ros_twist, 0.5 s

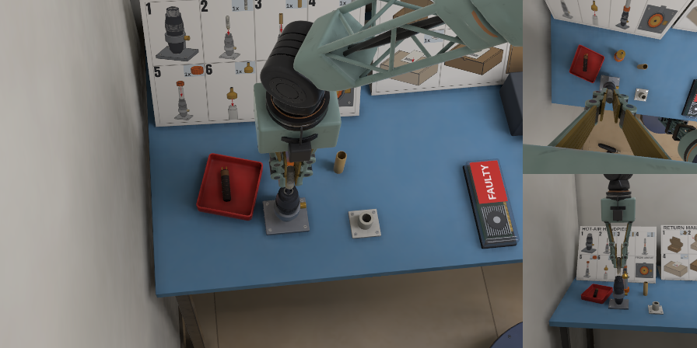R 681 -383 197, 0 0 -100, -100 0 0, 14. Camera 792 142 1362, -5 -41 -91, -99 10 1

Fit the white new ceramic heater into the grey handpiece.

twist: {linear: {x: 0.003, y: 0.006, z: -0.020}, angular: {x: 0.00, y: 0.00, z: 0.00}}
gripper: {position: 0.000}
